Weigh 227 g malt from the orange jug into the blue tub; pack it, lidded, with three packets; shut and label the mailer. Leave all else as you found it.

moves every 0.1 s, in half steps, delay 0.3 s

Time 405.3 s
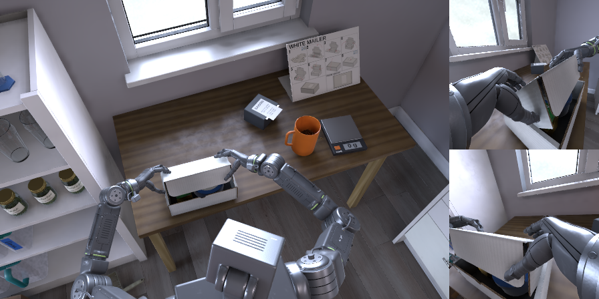C555 R481778424421558479464485592081t514489603i517585605m503589605r489590602l476588586e578775363 L429780410570571510479533408062t513498605i518423605m503424605r490423602l477422591e385773313

hold
Lm501504500
Rt498503500 Lr500500501
Rt498503500
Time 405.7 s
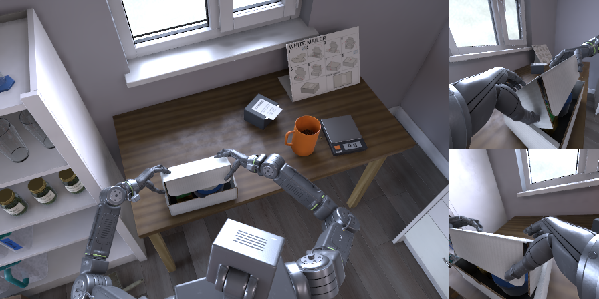C555 R481778424421558479464485592081t513489603i517585605m503589605r489590602l476588586e578775363 L429780410570571510479533408062t513498605i518423605m503424605r490423601l477422591e385773313

Rt498503500 Lm500503501
hold
Rt498503500
hold
Rt499503501 Lm500504500
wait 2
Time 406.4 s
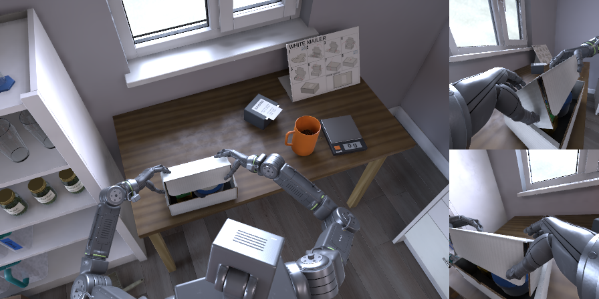C555 R481778424421558479464485592081t512492603i517586605m503589605r489590602l476588586e578775363 L429780410570571510479533408062t513498605i518423605m504423606r490423602l477422591e385773313

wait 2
Rt500502500 Lm500504499
hold
R499504498503500501500 L502502495502504504500
R500510496505500502500 L500504491502510508500
R503516492511500504500 L499506489502516514500
R504518489516500506500t499503501 L499508489504520518500m500504500
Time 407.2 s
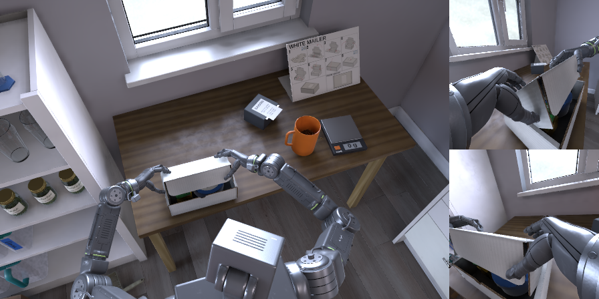C555 R481778424421558479464485592081t513492603i518586605m503589605r489590602l476588586e578775363 L429780410570571510479533408062t513498605i518423605m504424605r490423602l477422591e385773313

R505518487520500506500 L499510489504518518500
R504516485522500505500 L499510489505516515500
R504516485522500505500 L501512488506510513500i500501500m500505500
R504516485523500507500t498502500 L503512488505504511500m500506500
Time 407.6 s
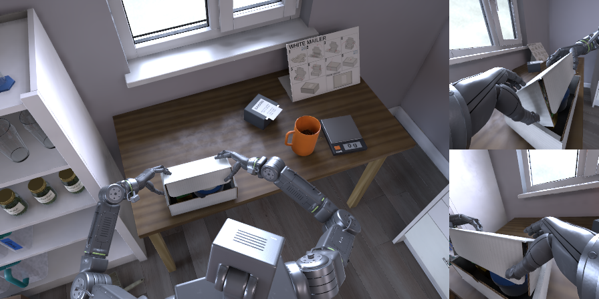C555 R481780423420557482464479591081t514492603i518586605m503589605r489590602l476588586e579776361 L429781409566575506470533411063t513498605i518423605m503423605r489423602l477422591e385772314

R504516485521500508500 L503512488506500508500
R504516485519500507500 L504512489505500506500m501507500
R501512488513500505500 L503510492504500505500
Lm501508500
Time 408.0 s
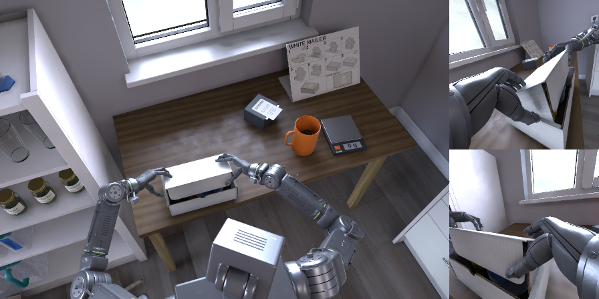C555 R482783421418557489465467588081t514493603i518587605m503589605r489590602l476588586e581779357 L428783408560580505462533414063t513498605i518423605m503422605r489423602l477422591e385772314

L502504495
hold
R501498497 Lm501508500
Lm501509500
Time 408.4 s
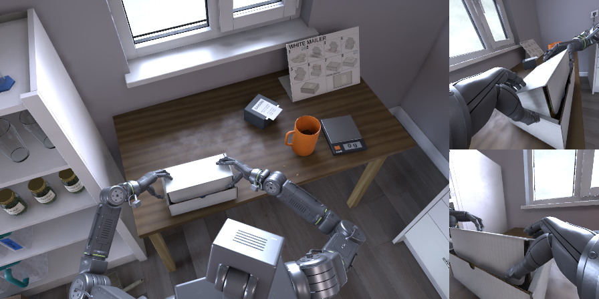C555 R482785419416555495467458584081t513492603i518587605m503589605r489590602l476588586e583781354 L429785407557582507461535415063t513498605i518424605m503422605r489423602l477422591e384772313

hold
hold
R511480486 Lm501509500
R527462472502498499500 Lm501510500
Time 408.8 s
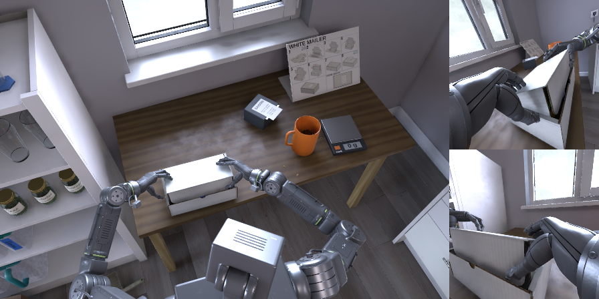C555 R482785419416555495467458584081t513492603i518587605m503589605r489590602l476588586e583781354 L429785407557582507461535415063t513498605i518424605m503422605r489423602l477422591e384772312

R549440473
R567430482t500500501 L502502495m500510500
R566434491t501497500 L503508492
R553446495t501496500 L504516489
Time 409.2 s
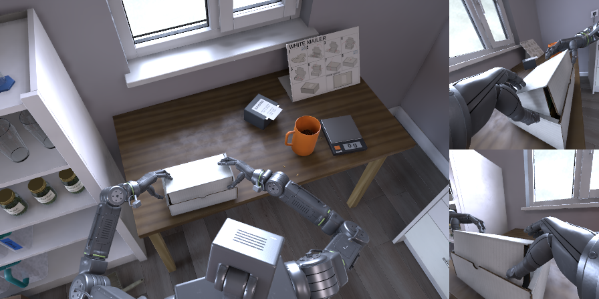C555 R485782417417555495467457584081t512493603i518587605m503589605r489590602l476588586e585780353 L429785407557582508461535415063t513498605i518424605m504423605r489423602l477422591e384772312

R531466496 L503522488
L503524488
L503524488
L503524488
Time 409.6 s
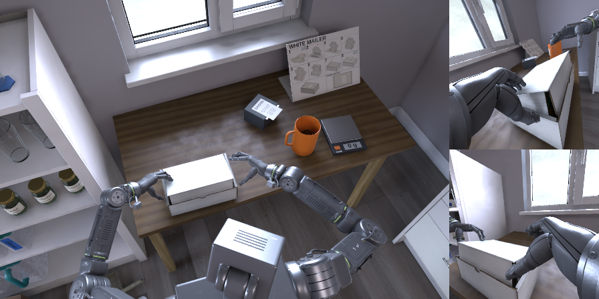C555 R495771416417555494466457584081t513490603i518587605m503589605r489590602l476588586e595772351 L429786406557582508461535415062t513498605i518424605m504424606r489423602l477422591e384773312

L502524490m500506499
L503524492
L502518495m499503499
Lm499500500
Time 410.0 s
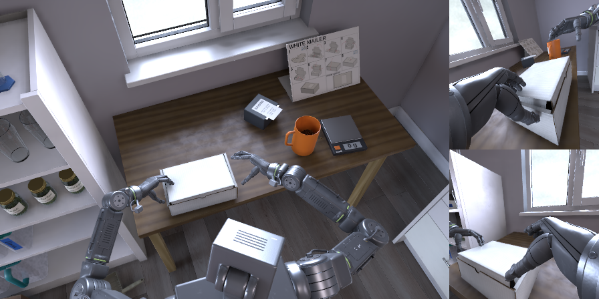C555 R496770416417555494466457584081t513489603i518588605m503589605r489590602l476588586e596770351 L429790404557582507461535415060t513498605i518424605m504427606r489423602l477422591e384774310

Lm499498500
Lm500497501r500503500
L501502497m500496501r500504500
Lm500496500
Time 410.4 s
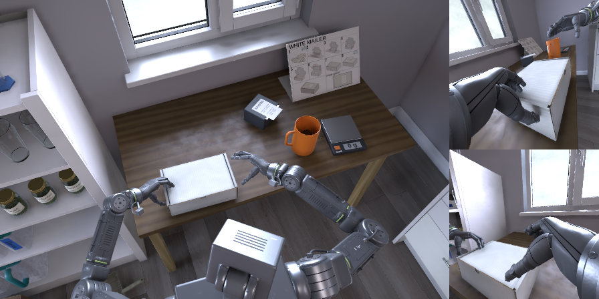C555 R496770416417555494466457584081t513489603i518588605m503589605r489590602l476588586e596770351 L429792404557582508461535415059t513498605i518424605m503429605r490421602l477422591e385776309

R514498502500498496500 L496486495m500496500
R542494509503494488500 L487458491498498501500r500505501
R576490517505490478500 L470434474492486502500
R608486525508484470500 L452428449482468504500r500499500
R627484527507480464500 L440434424473450504500e428424412
R637482529508476461500 L431440409468440502500
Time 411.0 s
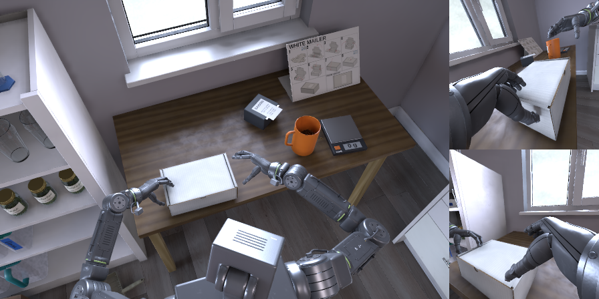C555 R499770416418557493464458583081t513489603i518588605m503589605r489590602l476588586e597769350 L429790403557582507461535415062t513498605i518424605m503424605r490424602l477422591e384775309

R640480532509476458500 L427444399464434499500
R643482533509476458500 L422448395461434496500
R643484533509478458500 L419450392462432494500
R643486533509478458500e502452523 L415450387462432489500
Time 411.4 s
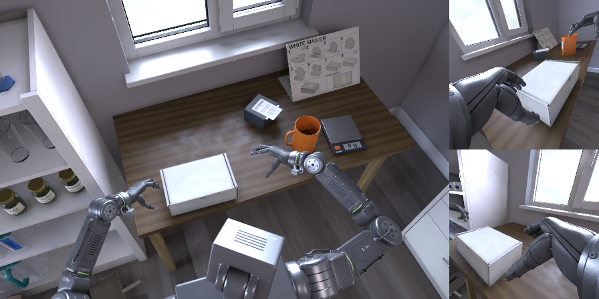C555 R519769421432572488448463577081t513489603i518588605m503589605r489590602l476588586e603760349 L419779393553584510483522404062t513498605i518424605m503424605r490424602l477422591e373763296

R640486532508478456500e500440529 L412452382468432484500
R640486532508478456500e497430532 L410454378476434478500e546266366
R631486530507480459500e496426529 L416462385489442476500
R611488526508482465500e497414528 L426470402503454479500
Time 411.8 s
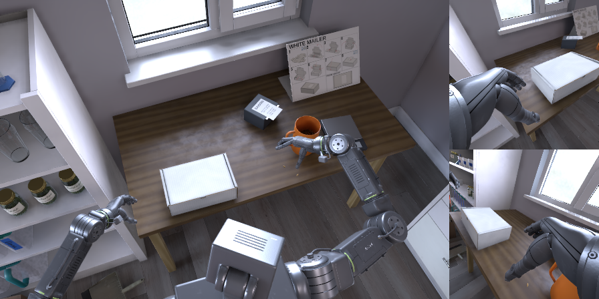C555 R544767427453587485430473566081t513489603i518588605m503589605r489590602l476588586e604753352 L405770375551585512523500403062t513498605i518424605m503424605r490423602l477422591e366740274

R594490522506484471500e496414520 L437480417512464483500
R584492519507488472500 L443488425518472487500
R576492516506490475500e489432518 L444496422525484493500
R563492513506492480500e486432513 L443502421531496501500
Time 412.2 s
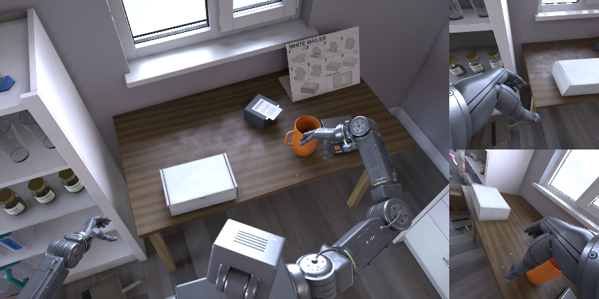C555 R567765433475596485418488556081t513489603i518588605m503589605r489590602l476588586e604741357 L392763356556580524554487417062t513498605i518424605m503424605r490423602l477422591e375706253

R543492507e489446510 L444510422533512513500
L447516428530526526500
R506500499500500496500 L452522434520540537500
L454522440510550546500
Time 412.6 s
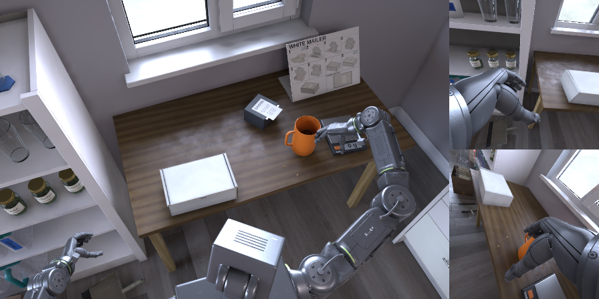C555 R580764436490599487413497549081t513489603i518588605m503589605r489590602l476588586e603728359 L382762343556572541563495423062t513498605i518424605m503424605r490423602l477422591e385709236

L455520446502554552500
L459518451495554555500
R501498497 L464518455490552555500
L468520460487550557500
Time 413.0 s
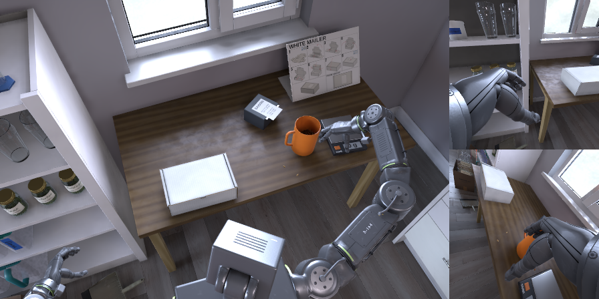C555 R583763437493599488413500549081t513489603i518588605m503589605r489590602l476588586e602724360 L373765331550576541546517413062t513498605i518424605m503424605r490423602l477422591e390729225

L472520462486550555500
L475520465486548555500
L479520470486546551500
L482516475488540545500
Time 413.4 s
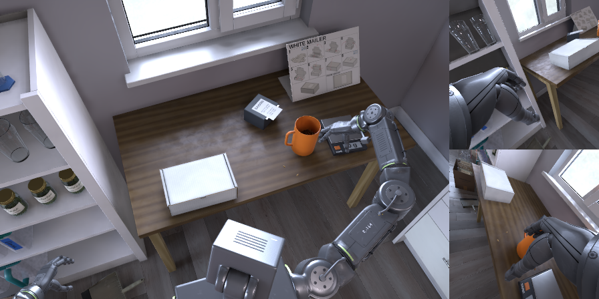C555 R583764437493599488413500549081t513489603i518588605m503589605r489590602l476588586e602724360 L366769323533591524509522403062t513498605i518424605m503424605r490423602l477422591e389733226

L489510485491526528500
hold
hold
L501500497
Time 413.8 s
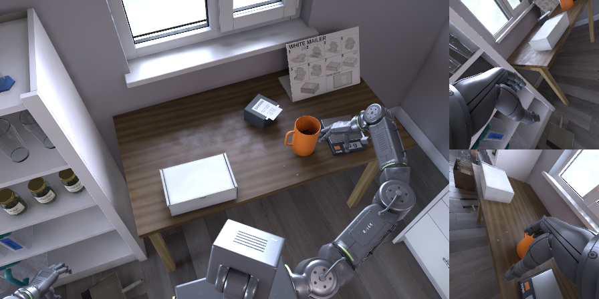C555 R583763437493599488413500549081t513489603i518588605m503589605r489590602l476588586e602724360 L362773318508599511477512403062t513498605i518424605m503424605r490423602l477422591e388732228

hold
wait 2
B502500501
B511498504
B525495510
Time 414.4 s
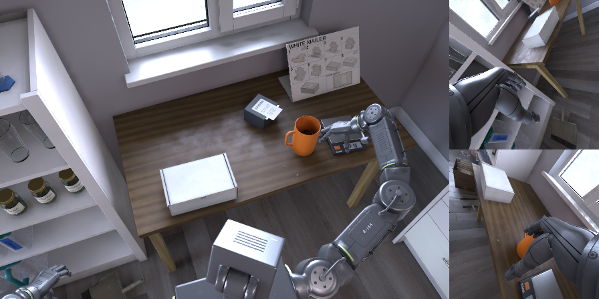C555 R583763437493599488413500549081t513489603i518588605m503589605r489590602l476588586e602724360 L361774317503600508471508405062t513498605i518424605m503424605r490423602l477422591e387732228

B538492516
B546491520
B548491520
B542492517
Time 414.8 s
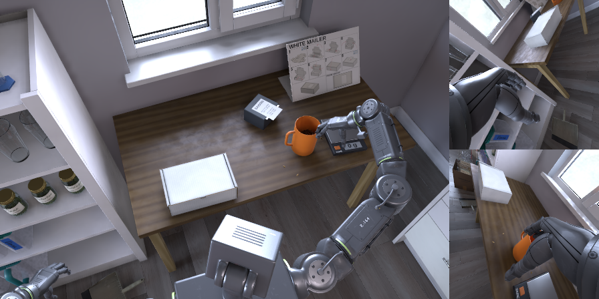C555 R579762444493599488412500547081t513489603i518588605m503589605r489590602l476588586e600724366 L360773319502600509473509404062t513498605i518424605m503424605r490423602l477422591e388732231

B531494513
B516497507
hold
hold
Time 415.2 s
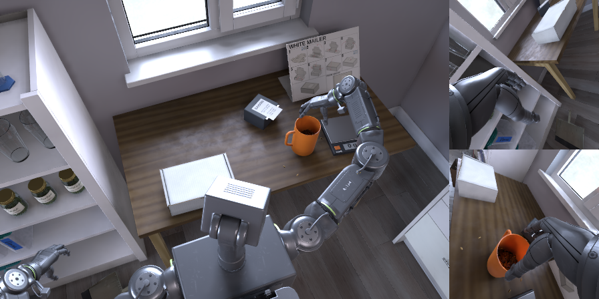C555 R568764470494599486409500542081t513489603i518588605m503589605r489590602l476588586e593724392 L356774334502600508478508403062t513498605i518424605m503424605r490423602l477422591e389732245

hold
hold
hold
hold
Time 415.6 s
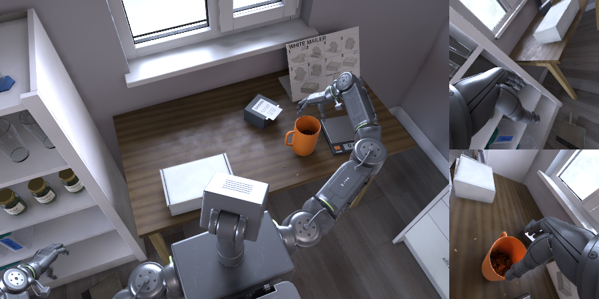C555 R567763471494599487409500541081t513489603i518588605m503589605r489590602l476588586e592724396 L355773333502600509479509403062t513498605i518424605m503424605r490423602l477422591e390732247

hold
hold
hold
hold
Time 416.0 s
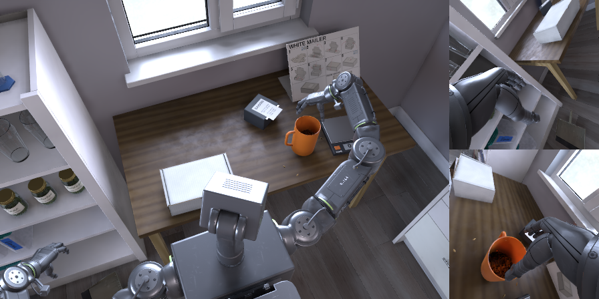C555 R567764472494599487409500541081t513489603i518588605m503589605r489590602l476588586e592724397 L355774334502600508479508403062t513498605i518424605m503424605r490423602l477422591e389732248

R504498489
R507494481
R507494481
hold
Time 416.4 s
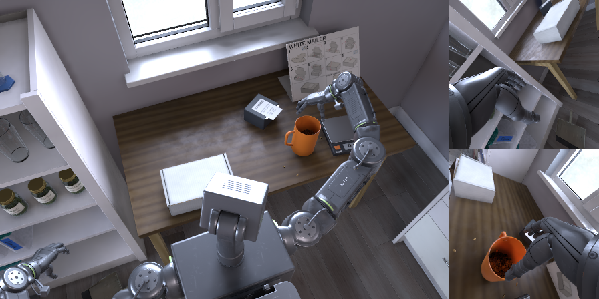C555 R567764472494599487409500541081t513489603i518588605m503589605r489590602l476588586e592724397 L355774334502600508479508403062t513498605i518424605m503424605r490423602l477422591e389732248

hold
hold
hold
hold
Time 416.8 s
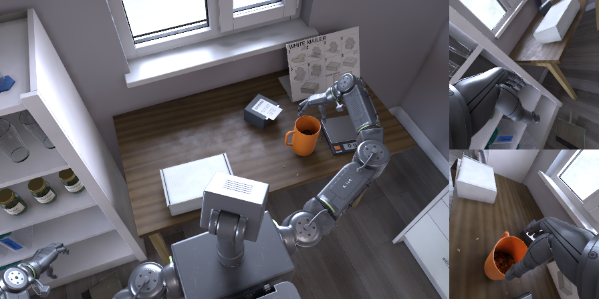C555 R568763469494599487409500541081t513489603i518588605m503589605r489590602l476588586e594725395 L355774334502600508479509403062t513498605i518424605m503424605r490423602l477422591e389732248

Rt500499500i500503499m500501500
Rt500494498i500509496m500504498r500502499l500501500
Rt499488493i500513493m500511494r500508496l500503498
Rt500483489i500517489m500516490r500511493l499510492
Rt499486489i500515489m500516489r500517488l499512490
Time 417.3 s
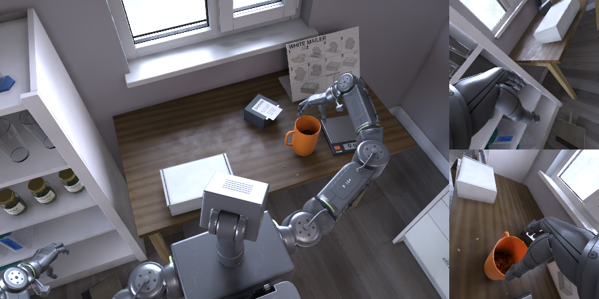C555 R568763469494599487409500541081t513489603i518589604m503590605r489590602l476588586e594725395 L355774334502600508479509403062t513498605i518424605m503424605r490423602l477422591e389732248

Rt499491492i500512491m500511492l498514487
Rt498496496i500507493m500506495r500509493
Rt500498498i500503496r500504496
Rt502499499r500502498l499503497
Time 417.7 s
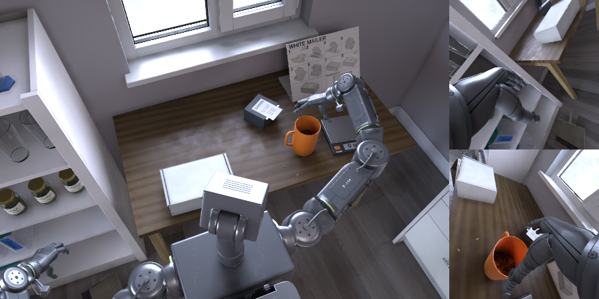C555 R568763469494599487409500541081t512472592i517606595m503607594r489605593l476597578e594725395 L355774334502600508479508403062t513498605i518424605m503424605r490423602l477422591e389732248

R501514497
R501544497
R501566497
R499572498
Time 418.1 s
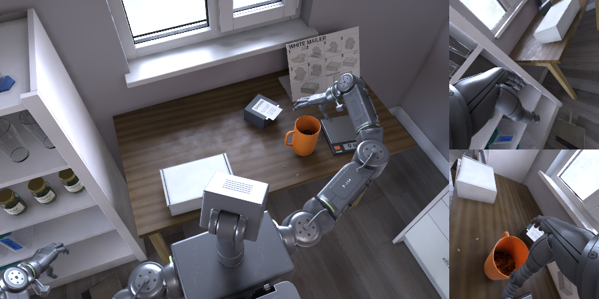C555 R568763469494599487409500541081t512469589i518610590m503611591r489611588l474604571e594725395 L355774334502600508479508403062t513498605i518424605m503424605r490423602l477422591e389732248

R499564498
R501554497
R501548497
R501544497
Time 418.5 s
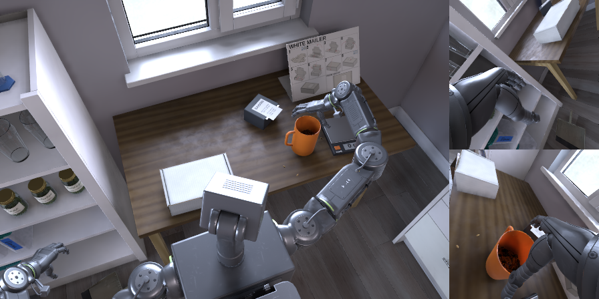C555 R567774469494599487409500541081t513469589i518610590m503611591r489611588l474604571e594727395 L355774334502600508479508403062t513498605i518424605m503424605r490423602l477422591e389732248

R500534500
R500520500
hold
R501500497
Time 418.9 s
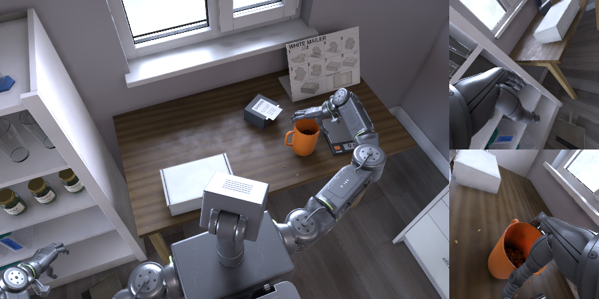C555 R568782469494599487409500541081t513469589i518610590m503611591r489611588l474604571e594730395 L355774334502600508479509403062t513498605i518424605m503424605r490423602l477422591e389732248

hold
Rt499500500
Rt499503502i500497502m500497502r500497502l501497504
Rt500505504i500495504m500494504r500495504l502495505
Rt500501501l502495505
Rt500499499i500501500m500495504r500496504l501496504
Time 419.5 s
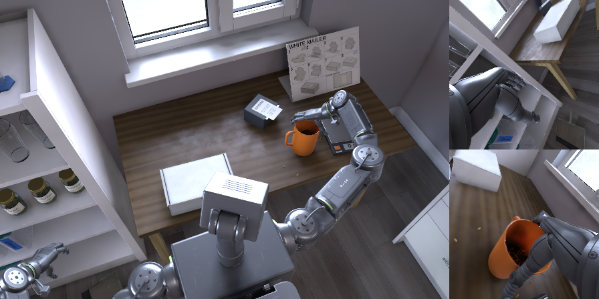C555 R568784469494599487409500541081t513469589i518610590m503611591r489611588l474604571e594731395 L355774334502600508479508403062t513498605i518424605m503424605r490423602l477422591e389732248

Rm500496504r500496504
Rm500496504r500495504l500497503
Rm500495504r500494504l500496504
Rm500494504r500494504l500496504
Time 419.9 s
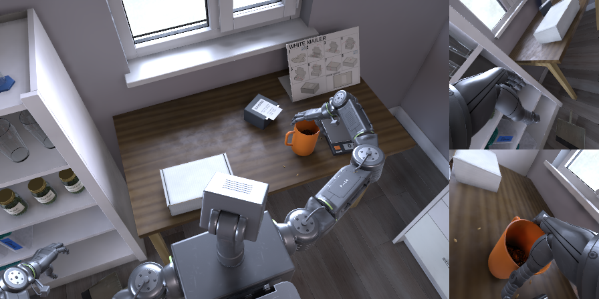C555 R568784469494599487409500541081t513469590i517608592m503604596r489605592l476599577e594731395 L355774334502600508479509403062t513498605i518424605m503424605r490423602l477422591e389732248

Rm500494504r500497502l500495504
Rt500506505i500494503m500497500r500499500l500501499
Rt500514509i500490505m500496499r500498501l500501499
Rt500520512i500488506m500494500r500497501
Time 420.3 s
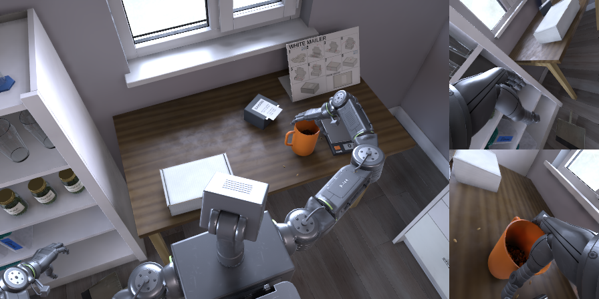C555 R567784470494599487409500541081t513469589i518609591m503600600r489600597l476595581e594731395 L355774334502600508479508403062t513498605i518424605m503424605r490423602l477422591e389732248

Rm500492502l500499501
Rt499515508i500490506m500490503r501495502
R501502497t499514506i500488506m500488503
Rt500514506i500487507m500487504
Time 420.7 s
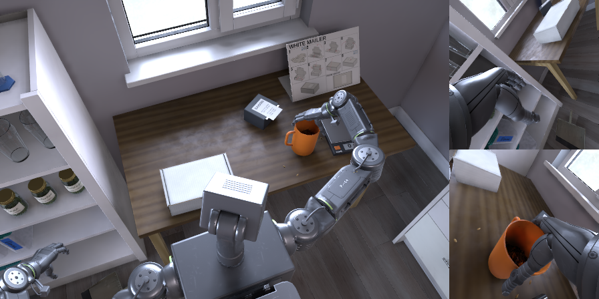C555 R567784469494599487409500541081t514476595i518603594m503599600r489599597l476595580e594731395 L355774334502600508479509403062t513498605i518424605m503424605r490423602l477422591e389732248

Rt500514505i500487506m500487503l501495504
hold
Rm501488503r500497501l500497502
hold
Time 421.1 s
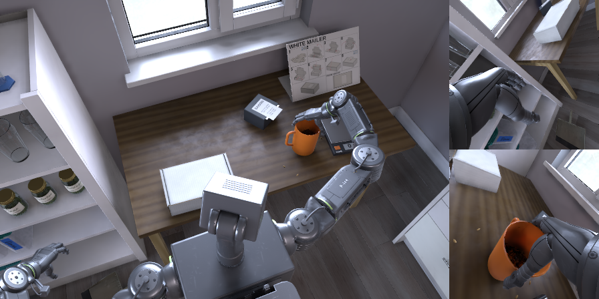C555 R567783470494599487409499541081t513481598i518600596m503596601r489596598l476594581e594731395 L355774334502600508479509403062t513498605i518424605m503424605r490423602l477422591e389732248

R503502497
R503494497
R503486497
R501484497t498508503i499489505m501488502r501498501l500499501
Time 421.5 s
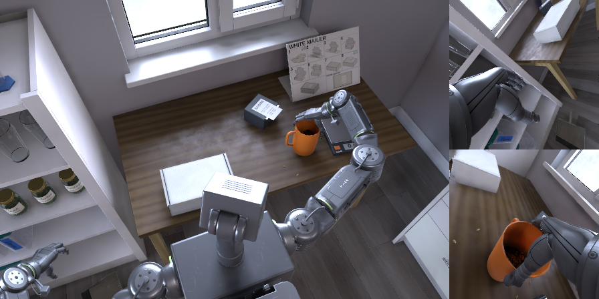C555 R567783470493599487409499541081t514484599i518599597m503595602r489594599l476591584e594731395 L355774334502600508479509403062t513498605i518424605m503424605r490423602l477422591e389732248

hold
Rt498513504i499486506m500484504r500501500l500498501
Rr500500501l500497502
hold
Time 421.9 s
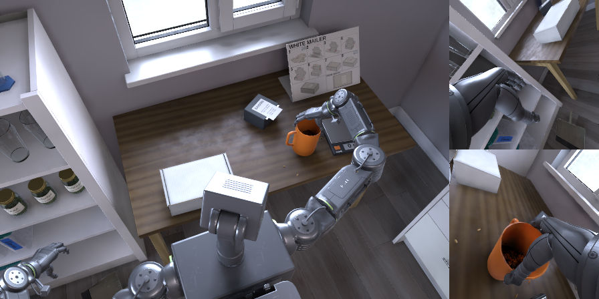C555 R568782469494599487409500541081t513485600i518596599m503593603r490592600l476590584e594731395 L355774334502600508479508403062t513498605i518424605m503424605r490423602l477422591e389732248

Rr500499501l501500500
R494494496500514500500r500497501l500499500
R482492491500534500500
R473492484502554499500m501484502l500497502
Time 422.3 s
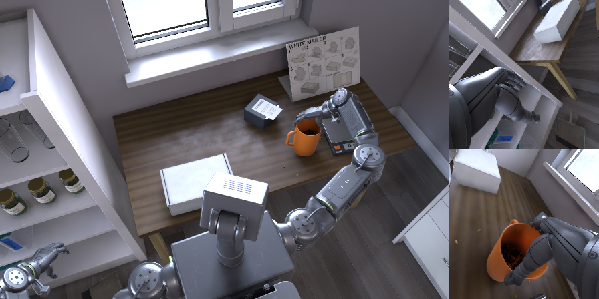C555 R568782469494599487409500541081t513484600i517596600m503592605r490593600l476588586e594730395 L355774334502600508479508403062t513498605i518424605m503424605r490423602l477422591e389732248

R465490481502566499500m501484501r500498501l500499500
R461490483503570501500
R459492484501572502500r500497501
R459494484501572502500
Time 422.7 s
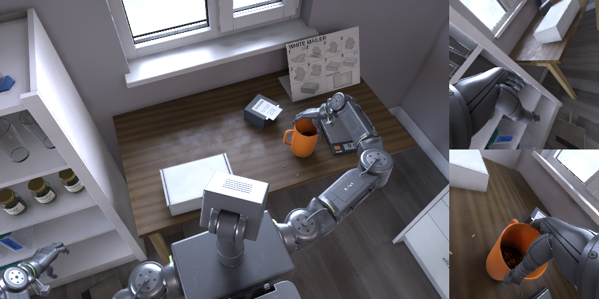C555 R565781468493599488420501560081t514484600i517596600m503592605r490591601l476585587e598730390 L355774334502600508479508403062t513498605i518424605m503424605r490423602l477422591e389732248

R459494484501572502500i500488504m500485501r500493502
R459494484501572502500
R461496483501572502500
R461496483501574502500t495515503i500489504l500499500
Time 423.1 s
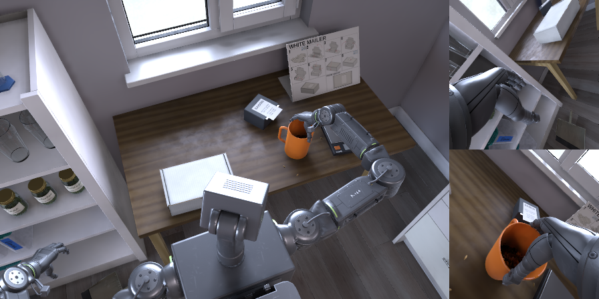C555 R558781466489599493452501587081t515484600i517596600m503592605r490590602l476585587e604731382 L355774334502600508479508403062t513498605i518424605m503424605r490423602l477422591e389732248

R460496485501574502500e488490521
R461496487503570501500
R465498487503564501500r501493502
R473504490503548501500
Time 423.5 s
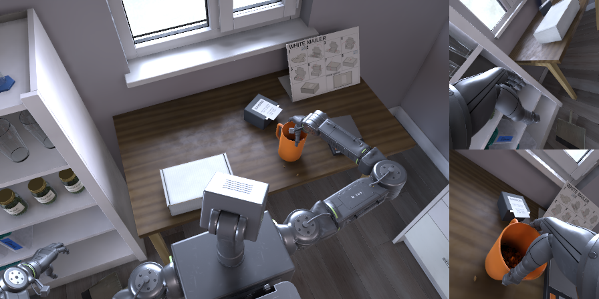C555 R551781463487599498493501600081t515484601i517596600m503592605r489589602l476584588e605731380 L355774334502600508479508403062t513498605i518424605m503424605r490423602l477422591e389732248

R485510492501530502500t494514503r501492502l501499501
R493512494
hold
R501508497
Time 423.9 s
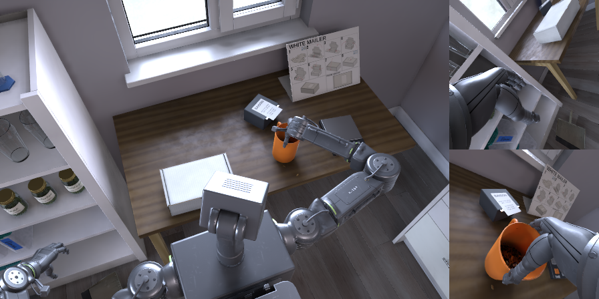C555 R545781462487599504527500596081t515485601i517596600m503592605r489589602l476584588e601729386 L355774334502600508479508403062t513498605i518424605m503424605r490423602l477422591e389731248

hold
Ri500490504r501491502l501497501
hold
Rl501499501
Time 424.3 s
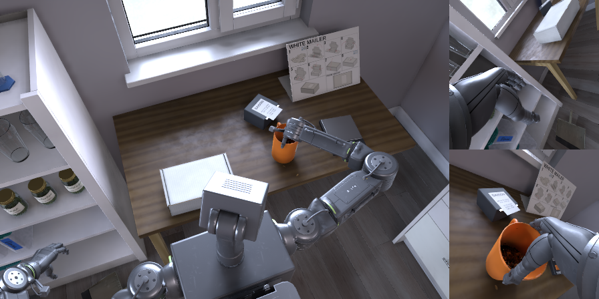C555 R544782461487599505531499595081t515485601i518596600m503592605r490589602l476584588e600730387 L355774334502600508479509403062t513498605i518424605m503424605r490423602l477422591e389731248

Rl500501499
hold
Rt496511503i500492503m500489501r501493502l500499500
Rt498503501i500497501m500496500r500498501l500500501
